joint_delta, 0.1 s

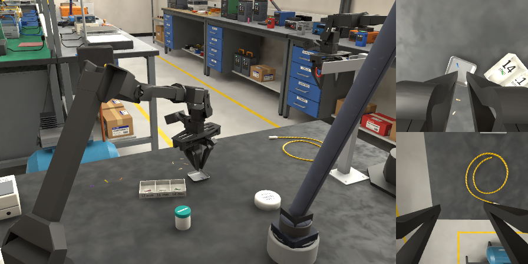R joints 0 -3 99 0 87 -1, 394 -469 198, -4 1 -100, -1 100 1, 66. L joints 56 36 71 1 72 75, 342 41 44, 0 -1 -100, -32 95 -1, 13. Camera -417 434 513, 82 -42 -40, -46 -89 1

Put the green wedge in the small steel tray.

L485442584506484534505
